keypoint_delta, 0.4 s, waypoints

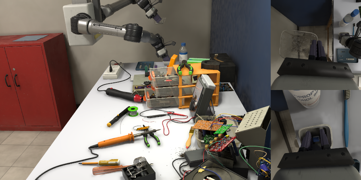R 196 535 1770, 46 88 -7, -14 0 -99, 25. L 157 273 1978, 64 77 -2, -28 20 -94, 3. Base. Camera 1322, -3 39 92, 100 7 0

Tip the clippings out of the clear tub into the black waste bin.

R499496500502500510499500489 L500504501501500504499502496
